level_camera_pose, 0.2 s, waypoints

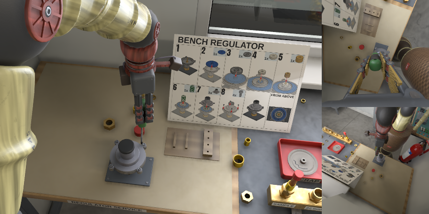R -43 695 527, 0 100 1, 20 1 -98, 30. Camera 950, 0 79 61, 100 -1 0
R489674382500600501520501402030

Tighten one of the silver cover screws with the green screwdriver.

R490674381500600500471500404021
